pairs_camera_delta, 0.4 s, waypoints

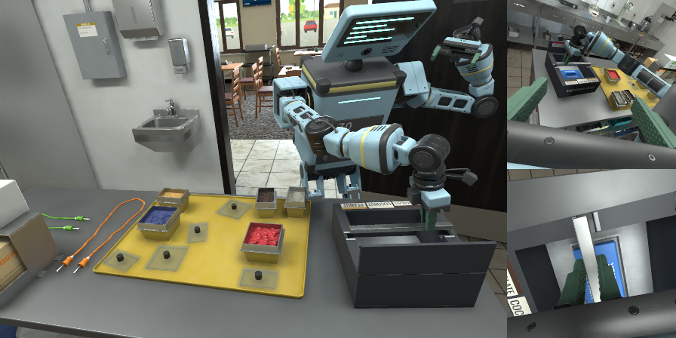R 458 143 777, 25 86 44, -4 46 -89, 16. L 694 -380 1033, -60 63 -49, -79 -38 47, 110. Base. Camera 653, -7 -89 -44

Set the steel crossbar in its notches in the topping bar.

R: position x=-2 y=+1 z=-1 rotation rx=-0.5 ry=-0.1 rz=+0.3 grip=-16 | L: position x=-1 y=+0 z=+0 | base forward=+0 left=+0 turn_left=+0.0
